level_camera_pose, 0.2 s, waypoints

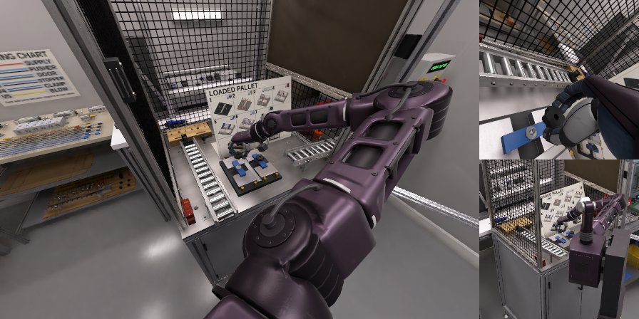R -6 399 455, -13 99 6, -90 -14 42, 30, tips 13 17 104, 20 60 105, 5 60 105, -8 36 47, -18 35 43. Base. Head -60 43. Camera 516, 0 68 73, 100 0 0
R498600364487599506410486542030t500500500i500500500m500500500r500500500l500500500 B500500500 E500500

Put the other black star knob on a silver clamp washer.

R499600364488599506408486538015t501509498i499496499m500496499r500499501
